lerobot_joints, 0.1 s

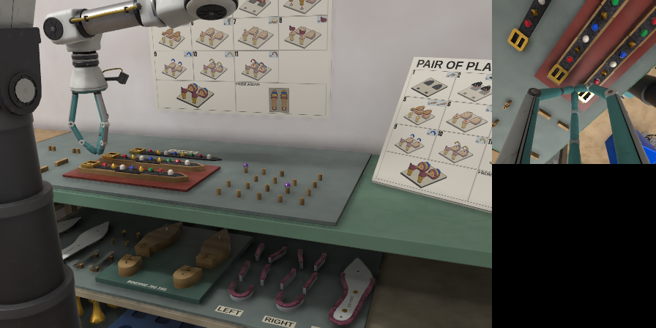R joints 66 0 -101 93 65 -82 -92, 426 191 63, 0 0 -100, -99 -17 -1, 0, tips 0 -6 199, 7 3 199, -4 4 198. Torso joints 510. Base. Camera -457 -575 361, 88 37 -30, 38 -93 -3
{"j1.pos": 66.3, "j2.pos": -0.3, "j3.pos": -100.6, "j4.pos": 92.7, "j5.pos": 65.1, "j6.pos": -81.5, "j7.pos": -92.4, "grip.pos": 0, "thumb_x.pos": 0.0, "thumb_y.pos": -6.1, "thumb_z.pos": 199.0, "index_x.pos": 6.8, "index_y.pos": 2.7, "index_z.pos": 199.4, "middle_x.pos": -3.9, "middle_y.pos": 4.0, "middle_z.pos": 198.3, "t1.pos": 509.6, "forward.pos": 0.0, "left.pos": 0.0, "turn_left.pos": 0.0}

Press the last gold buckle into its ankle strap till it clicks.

{"j1.pos": 65.2, "j2.pos": 0.2, "j3.pos": -101.6, "j4.pos": 97.2, "j5.pos": 63.5, "j6.pos": -82.5, "j7.pos": -88.2, "grip.pos": 0, "thumb_x.pos": 0.0, "thumb_y.pos": -4.1, "thumb_z.pos": 198.4, "index_x.pos": 2.7, "index_y.pos": 1.6, "index_z.pos": 197.9, "middle_x.pos": -3.1, "middle_y.pos": 1.4, "middle_z.pos": 197.4, "t1.pos": 509.8, "forward.pos": 0.1, "left.pos": -0.2, "turn_left.pos": 0.0}
